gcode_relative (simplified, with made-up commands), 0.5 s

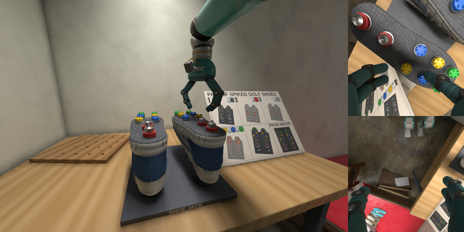R 413 -151 346, 0 0 -100, 1 100 0, 126, tips 0 -75 146, 12 74 147, -12 74 147. L 499 282 209, 0 0 -100, -5 100 0, 60, tips 0 39 137, 12 -38 138, -12 -38 139. Base. Head 46 11. Camera 171 67 256, 68 70 -19, 72 -70 0

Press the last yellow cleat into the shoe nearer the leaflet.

T2 G91 G1 X-33.0 Y-3.0 Z78.6 A0.0 B0.0 C0.0 S60.4
